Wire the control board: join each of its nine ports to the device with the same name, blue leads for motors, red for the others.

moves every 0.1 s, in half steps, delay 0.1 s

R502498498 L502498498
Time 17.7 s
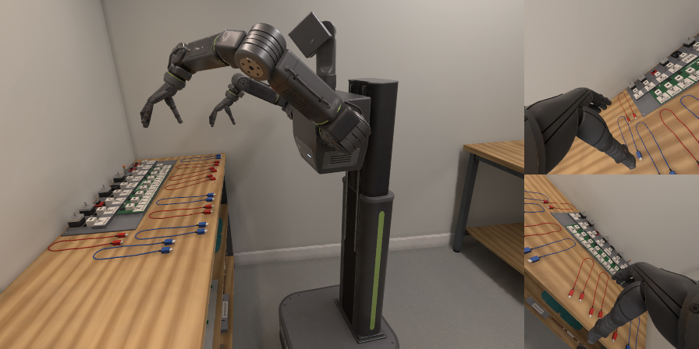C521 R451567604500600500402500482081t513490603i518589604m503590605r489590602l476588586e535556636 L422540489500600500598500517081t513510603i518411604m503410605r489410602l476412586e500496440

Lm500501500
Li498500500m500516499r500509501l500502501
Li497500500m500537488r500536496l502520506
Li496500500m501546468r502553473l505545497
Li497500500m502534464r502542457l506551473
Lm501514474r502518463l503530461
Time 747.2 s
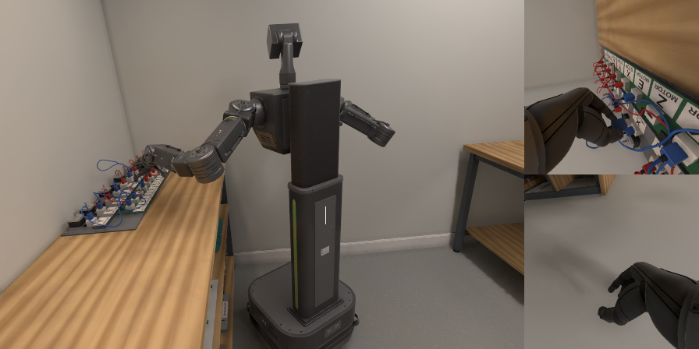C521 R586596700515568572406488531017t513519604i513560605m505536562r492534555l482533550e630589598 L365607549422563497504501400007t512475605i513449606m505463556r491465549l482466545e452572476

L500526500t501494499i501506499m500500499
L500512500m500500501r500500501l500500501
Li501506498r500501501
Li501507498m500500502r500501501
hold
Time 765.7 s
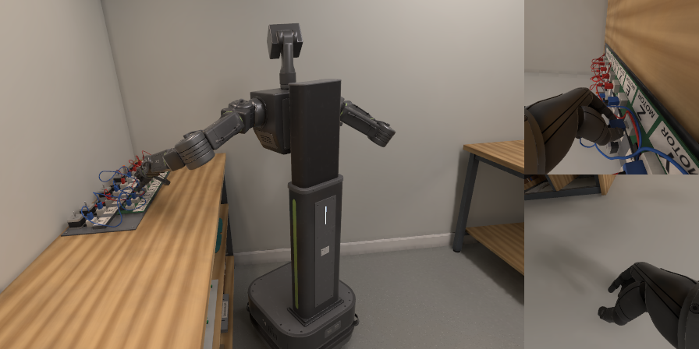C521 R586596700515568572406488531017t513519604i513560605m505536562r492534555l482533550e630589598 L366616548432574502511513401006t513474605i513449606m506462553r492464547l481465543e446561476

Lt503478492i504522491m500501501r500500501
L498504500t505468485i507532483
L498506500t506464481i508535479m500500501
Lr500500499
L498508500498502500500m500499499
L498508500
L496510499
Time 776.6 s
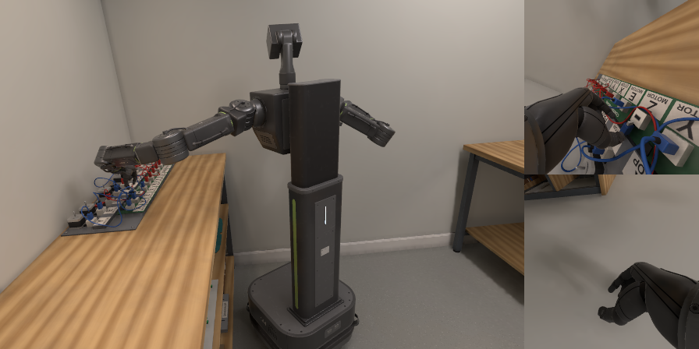C521 R586596700515568572406488531017t513519604i513560605m505536562r492534555l482533550e630589598 L357613548485597520478517404015t512480605i513441606m505464562r492466555l482467550e424561491

hold
hold
hold
hold
L499514504
L497526506
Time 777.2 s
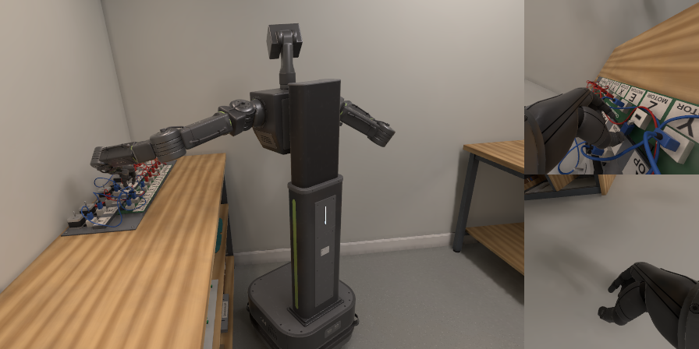C521 R586596700515568572406488531017t513519604i513560605m505536562r492534555l482533550e630589598 L357613548488597522476518405015t512480605i513441606m505464562r492466555l482467550e421560493

L497538508
L497538508
L497528506
L499516504
hold
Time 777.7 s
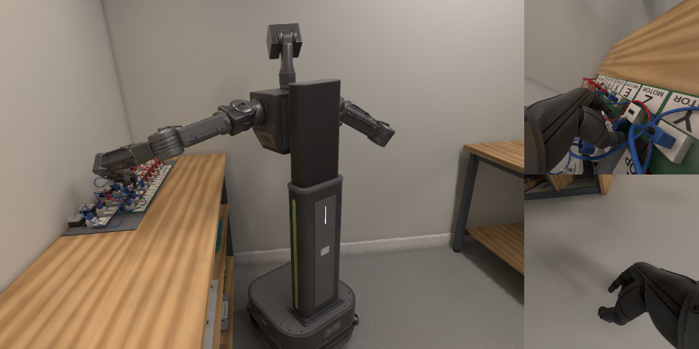C521 R586596700515568572406488531017t513519604i513560605m505536562r492534555l482533550e630589598 L356620549488597521476518405015t512480605i513441606m505464562r492466555l482467550e419560496

hold
L502500500
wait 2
Lt501494500i500507500
hold
L502500500t500494500i500507500
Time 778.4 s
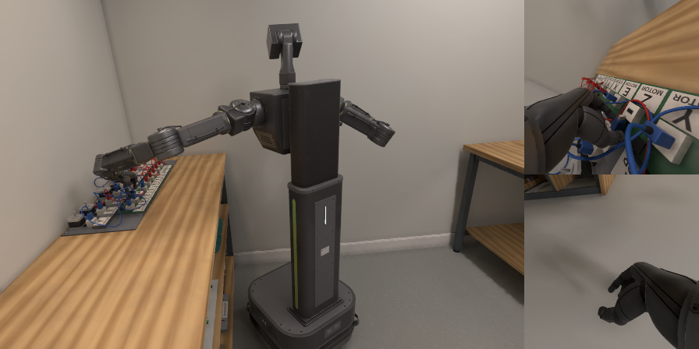C521 R586596700515568572406488531017t513519604i513560605m505536562r492534555l482533550e630589598 L356620549488597521476518405010t512477605i513444606m505464562r492466555l482467550e419560496

Lt500495500i501508500
Lt500495500i501507500
Lt500495499i501507499
Lt501493498i501509497
Lt501487495i502515494m500500498r500500498l500500498
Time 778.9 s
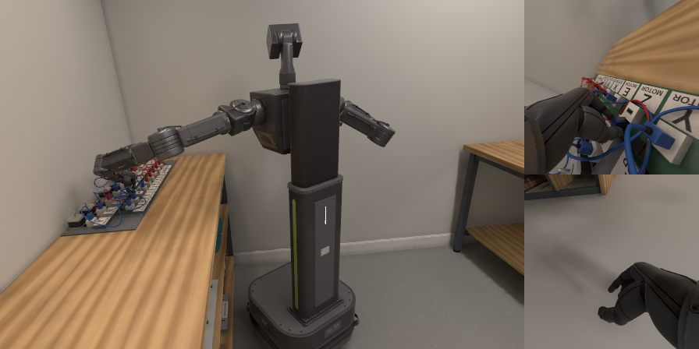C521 R586596700515568572406488531017t513519604i513560605m505536562r492534555l482533550e630589598 L356621550488597521476518405002t512472605i513451607m505464562r492466555l482467550e419560496

Lt502481492i503520491m500500497
Li503518492r500500497l501500498
Lt503481493i503518492m500500497l501500498
Lr500500498
Lt507483494m500500497r500500498l500500498
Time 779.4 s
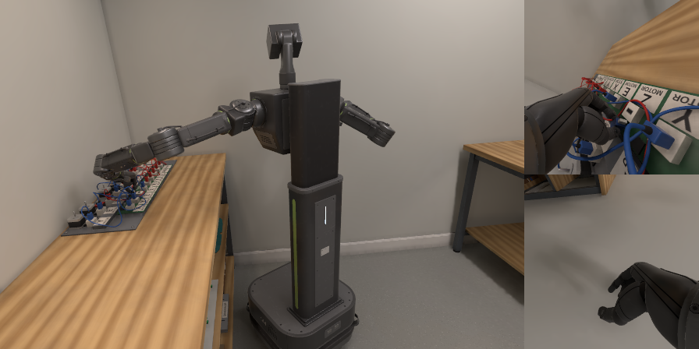C521 R586596700515568572406488531017t513519604i513560605m505536562r492534555l482533550e630589598 L356621549488597521476518405000t509470604i514452606m505463558r492466552l483467547e419560496

hold
Lm500500497r500500498l500500498
hold
Lm500500498r500500498l500499498
hold
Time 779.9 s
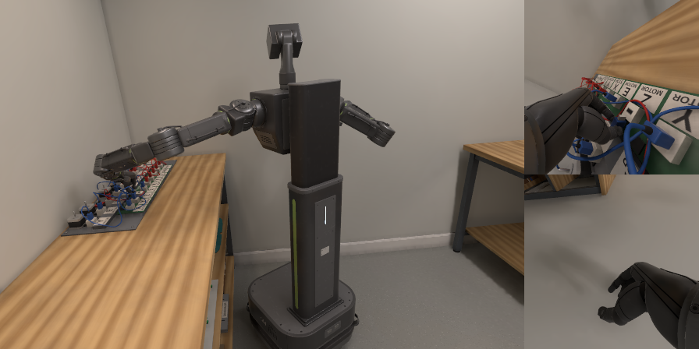C521 R586596700515568572406488531017t513519604i513560605m505536562r492534555l482533550e630589598 L356621549488597521476518405001t513471604i513452606m505463555r492466549l482467545e419560496

L502488500
L504470501m500499499r499499499l500499499
L512448502500500498500
L524426504
L537414508
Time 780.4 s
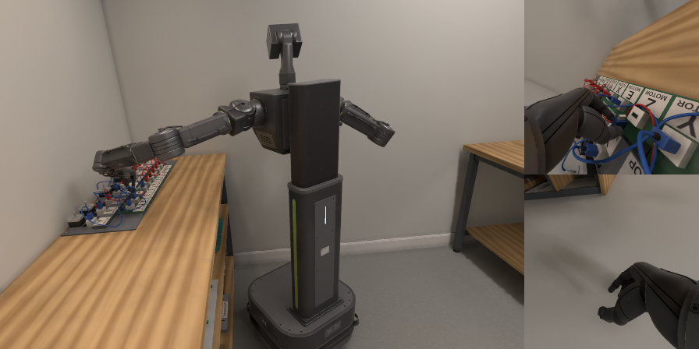C521 R586596700515568572406488531017t513519604i513560605m505536562r492534555l482533550e630589598 L357616550489597522476518405001t513471604i513452606m505462553r491466548l482465543e420560495

L549414510t502482493r500499499
L551424513
L545438512
L533456510500500500500
L521472506
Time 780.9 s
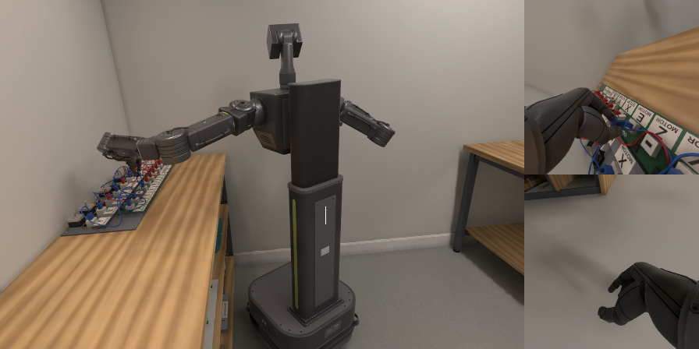C521 R586596700515568572406488531017t513519604i513560605m505536562r492534555l482533550e630589598 L366600552489597521476518405001t513471604i513452606m505462553r491465547l482465543e428560487

hold
hold
hold
hold
L516466511502496502500e512506492
L535434522503492505500e523508484
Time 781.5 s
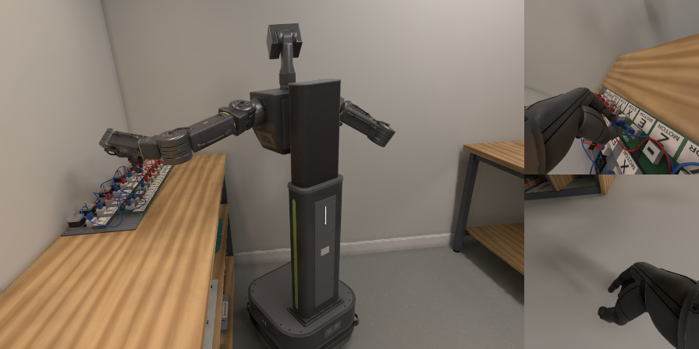C521 R586596700515568572406488531017t513519604i513560605m505536562r492534555l482533550e630589598 L367598552489597521476518405001t513471604i513452606m505462553r491465547l482465543e429560486

L559406538507486507500
L577402551509482510500
L589424563510480512500
L592450570512480512500
L584472569512482510500e536508480
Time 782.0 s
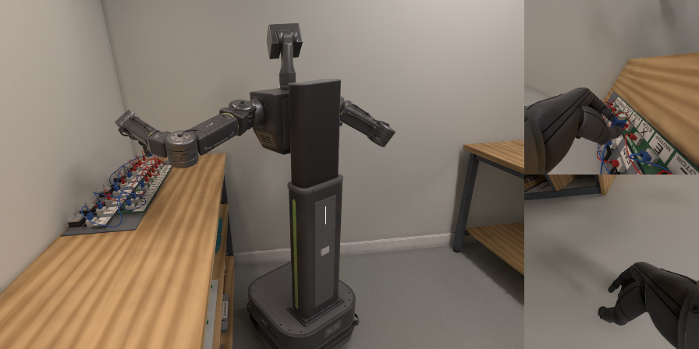C521 R586596700515568572406488531017t513519604i513560605m505536562r492534555l482533550e630589598 L380582561480595524485521403001t513471604i513452606m505462553r491465547l482465543e435561482

L571484559511486508500
L546490540509490506500
L525496520
hold
hold
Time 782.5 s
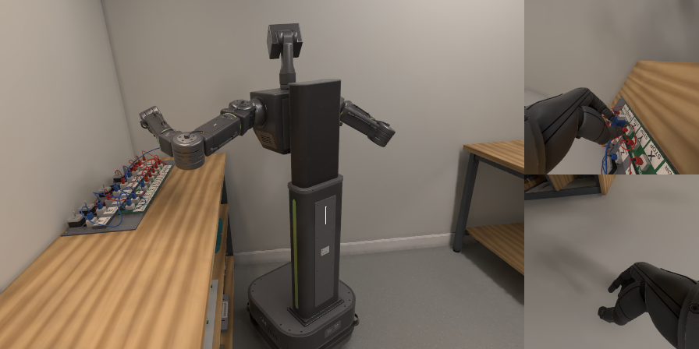C521 R586596700515568572406488531017t513519604i513560605m505536562r492534555l482533550e630589598 L390579570473592527492526404001t513471604i513452606m505462553r491465547l482465543e440561479

hold
hold
hold
L500500502
L499500506 B499501501
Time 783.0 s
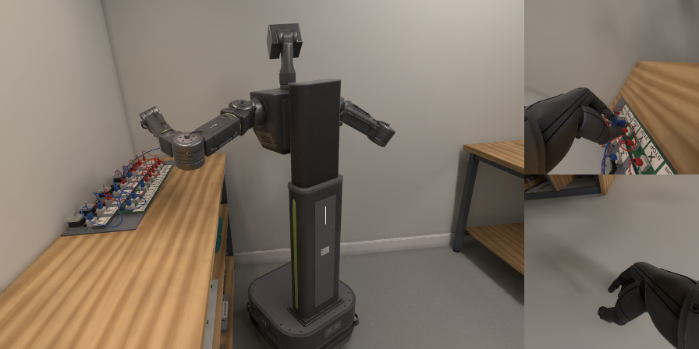C521 R586596700515568572406488531017t513519604i513560605m505536562r492534555l482533550e630589598 L391579570474592528492527404001t513471604i513452606m505462553r491465547l482465543e441562479

L498500512498502500500 B497501503
L497500518 B495501504
L498500524 B494502505
L499498530500502500500 B493503506
L498500536500504500500 B492503507
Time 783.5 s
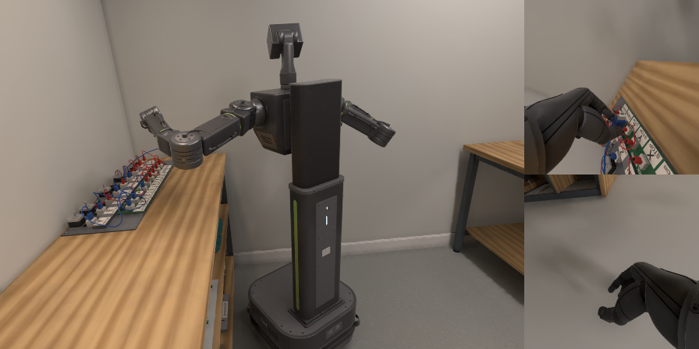C521 R585596698514568572405488530017t513519604i513560605m505536562r492534555l482533550e630589597 L391579570474593527493526404001t513471604i513452606m505462553r491465547l482465543e439560476

L495500542 B491503508
L496500548500506500500 B490503509
L495498554 B489504511
L496500558502506500500 B488504512
L496498562502506500500 B487505512
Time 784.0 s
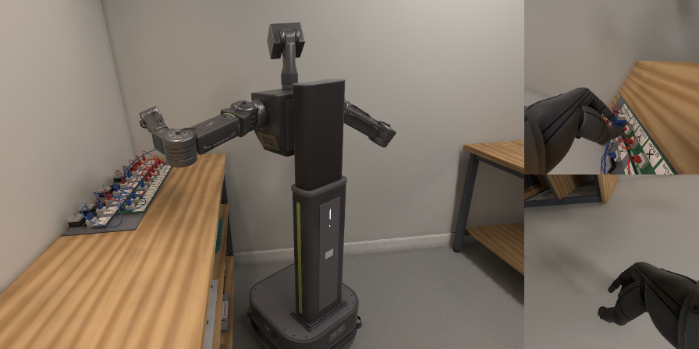C521 R581596695512568573404488526017t513519604i513560605m505536562r492534555l482533550e630589595 L390580569474593527493526404001t513471604i513452606m505462553r491465547l482465543e435557473

L495500566502506500500 B486505512
L494498570500506502500 B485505513
L494500572500508502500 B484505514
L495498576500508502500 B484506515
L495498578500508500500 B484506515
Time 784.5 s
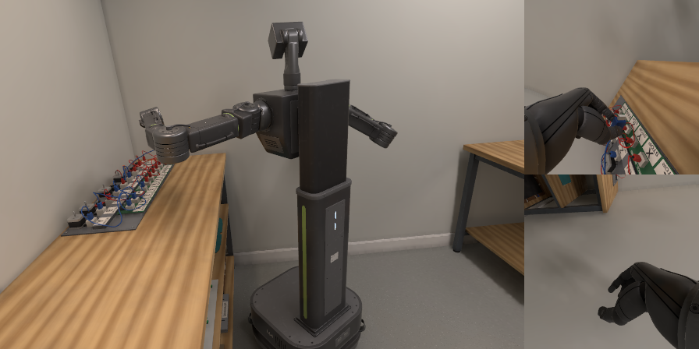C521 R577596690509568573403488522017t513519604i513560605m505536562r492534555l482533550e631589593 L390580568473593527493526404001t513471604i513452606m505462553r491465547l482465543e431553469

L493500580502508500500 B484506515
L492500582502508500500 B483506515
L494498582502508500500 B483506515
L494498582500506500500 B483505515
L495498580500506500500 B483505515
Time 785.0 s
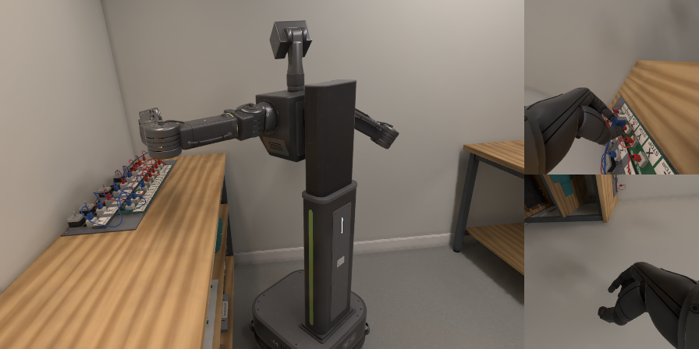C521 R573596683505568573402488517017t513519604i513560605m505536562r492534555l482533550e631589589 L390580568474593527493526404001t513471604i514452606m505462553r491465547l482465543e427549466

L494498582500506502500 B483506515
L495498578502508502500t501482493r500499500 B484506515
L493498576502508502500e463482567 B484505515
L494500572502508500500e467478563 B485505514
L496498572500506500500 B486505513
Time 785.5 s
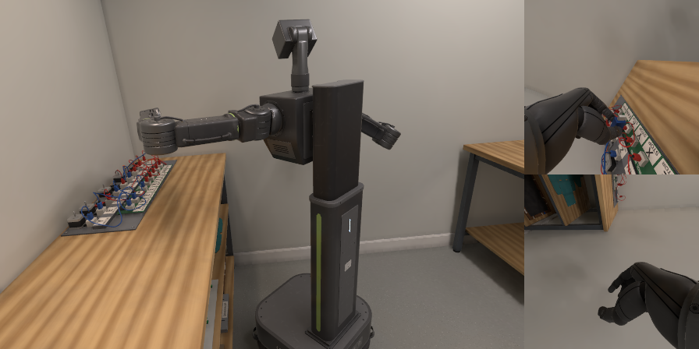C521 R568596677501568573401488512017t513519604i513560605m505536562r492534555l482533550e632589586 L390580568473593527493526404001t512471604i514452606m505462553r492464547l482465543e425546465

L497498566500506500500 B487505512
L495498564500506500500 B487504512
L496498558 B488504511
L497498552502506500500 B489504510
L496498548 B490504509
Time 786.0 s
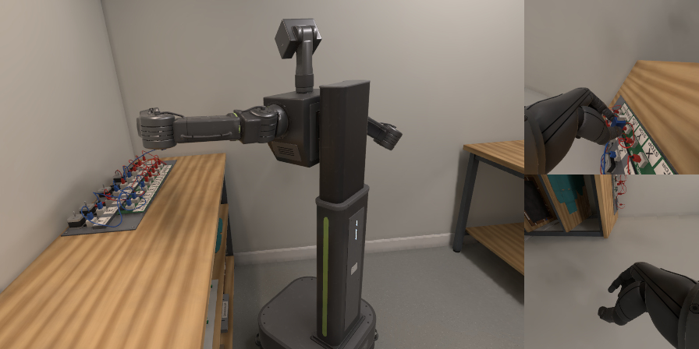C521 R565596672498568573401488508017t513519604i513560605m505536562r492534555l482533550e632589584 L390580569474593527493526404001t512471604i514452606m505462553r492464547l482465543e425542466

L495500542502504502500 B491503508
L498498536 B493503506
L499498530500504502500 B494502505
L500498524 B495502504
L499498518 B496501504
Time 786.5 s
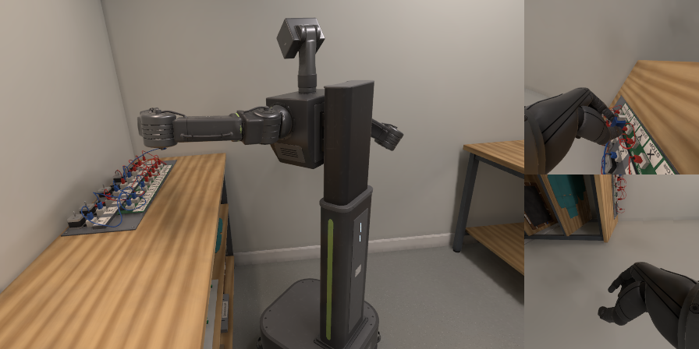C521 R563596668496568573401488505017t513519604i513560605m505536562r492534555l482533550e633589582 L390580569473593527492526404001t512471604i514452606m505462553r492464547l482465543e426542467

L502498512
hold
hold
hold
hold
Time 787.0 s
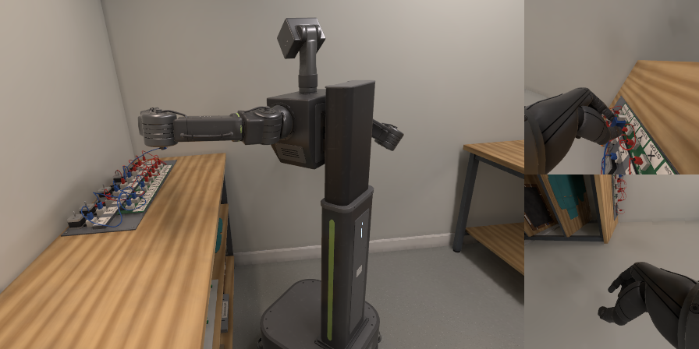C521 R563596668495568573401488505017t513519604i513560605m505536562r492534555l482533550e633589582 L390580570473593527492526404001t512471604i514452606m505462553r492464547l482465543e426542467

L506500499502498502500
L524516504505490507500
L549534512508480512500
L572548520512474514500
Re500500500 L585554524515472517500t503482493e499548494
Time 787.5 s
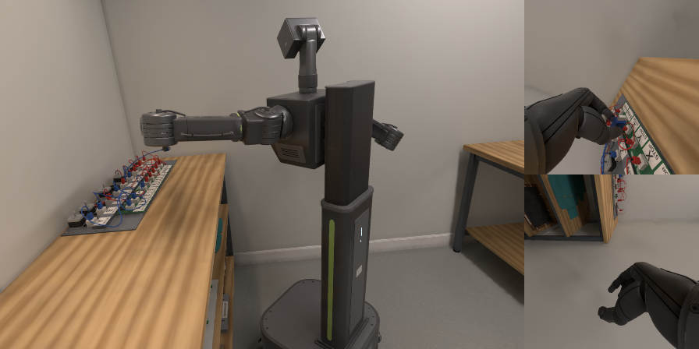C521 R563596668495568573401488505017t513519604i513560605m505536562r492534555l482533550e633589582 L394583571468591527498527404001t512471604i514452606m505462553r492464547l482465543e426541466

L587564525519470517500
L581576524523468520500
L565588521523468520500
L550598516521470518500
L535604512520474515500
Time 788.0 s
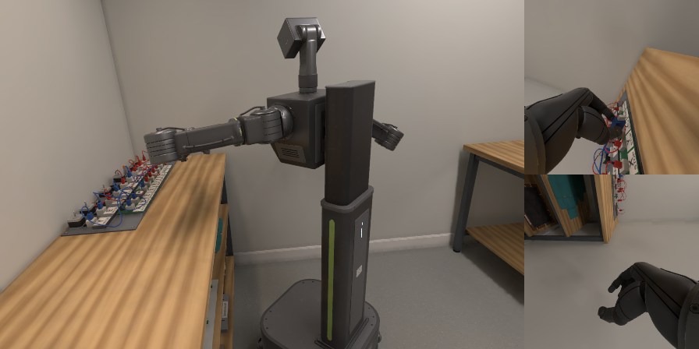C521 R563596668495568573401488505017t513519604i513560605m505536562r492534555l482533550e633589582 L410600576450582528515540410001t512471604i514452606m505462553r492464547l482465543e426558469

L525608508516476515500e510590536
L517600505512480514500e512580535
L514586502510482512500e513566531
L508562501
L506538499505492505500
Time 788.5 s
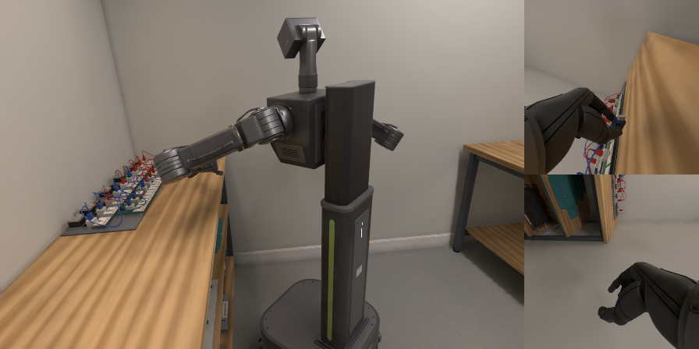C521 R563596668495568573401488505017t513519604i513560605m505536562r492534555l482533550e633589582 L413618578440575527523549416001t512471604i514452606m505462553r492464547l482465543e428572475

L502520498
hold
hold
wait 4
L503496496
hold
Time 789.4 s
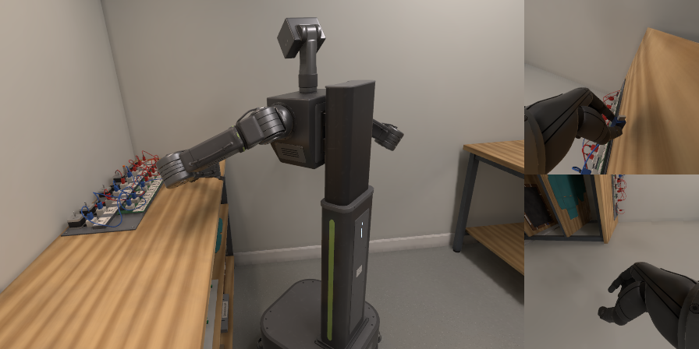C521 R563596668495568573401488505017t513519604i513560605m505536562r492534555l482533550e633589581 L413621578439574527524550417001t512471604i514452606m505462553r492464547l482465543e429576476

hold
hold
L500500498
L500508498504500501500
L500516498508500503500
L501522496510500504500
